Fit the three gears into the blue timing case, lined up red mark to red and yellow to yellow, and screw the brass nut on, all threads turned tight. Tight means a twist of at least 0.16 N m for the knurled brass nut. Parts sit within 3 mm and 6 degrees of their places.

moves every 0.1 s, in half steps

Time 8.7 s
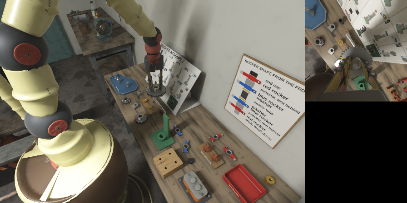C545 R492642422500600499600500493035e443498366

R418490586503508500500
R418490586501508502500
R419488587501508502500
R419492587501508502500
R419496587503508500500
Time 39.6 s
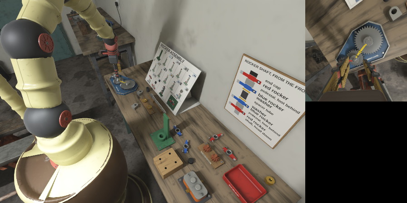C545 R428659486489597522501522402046e422516399

R553460445537498516500
R554466446536498511500
R553470442536498509500
R557472438539498506500
R565472429541498502500e517514409
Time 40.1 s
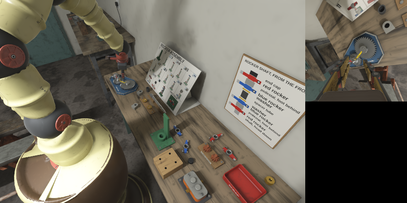C545 R442651472480584551499552415046e428514373

R576472422540500498500
R581476416530502492500
R582478414524502488500
R581480413517502483500
R582484412510504481500
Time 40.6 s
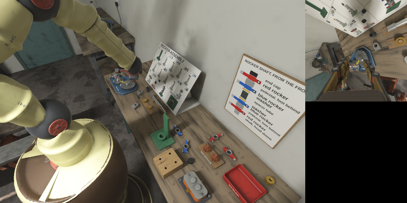C545 R462645452486568571503573431046e429516352

R582488412505504478500
R582490412501504476500
R584494410499506474500
R584496410498506476500
R584500410498506476500
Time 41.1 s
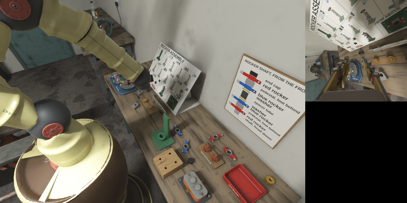C545 R482644430502567574515573433046e426517340

R587500410495506475500
R588500412495506475500e504502480
R586496413492506475500
R585498412492506475500
R584498410492506475500
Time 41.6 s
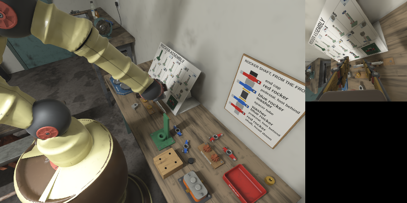C545 R504644408519567571526567430046e426518335

R582500409491506477500
R581498407488506476500
R581498407488506476500e519502489
R579498404489506478500e525502486
R576500404487508479500e525504486
